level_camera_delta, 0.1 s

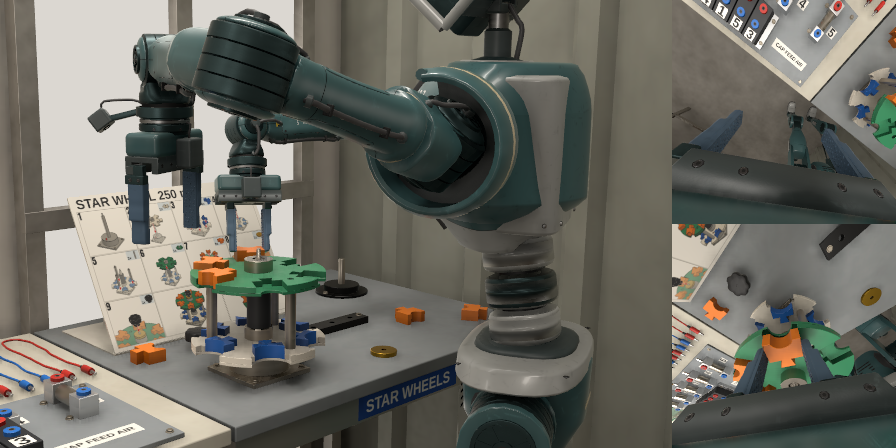R -147 327 1562, 5 96 -29, 96 3 27, 47. L -211 216 1141, 0 100 -1, 36 0 93, 110. Base. Camera 527, 0 18 98, 100 -1 0

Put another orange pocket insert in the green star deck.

R499506499500500497489 L500500500 B500500500
